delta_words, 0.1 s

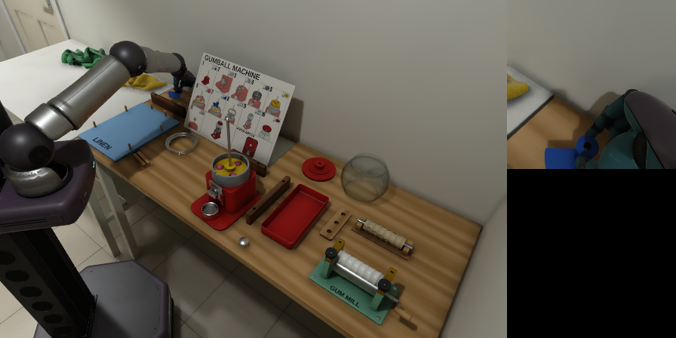R -329 769 1385, -34 93 17, 44 0 90, 11, tips 15 29 124, 16 65 125, 7 45 63, -10 43 56, -22 41 51. Base. Camera 823, 0 67 74, 100 0 0

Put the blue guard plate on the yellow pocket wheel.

R right 5 up 52 near 23 tipaway 0 close 11t501513497i502487496m500500501r500500500l501499501 B500500500
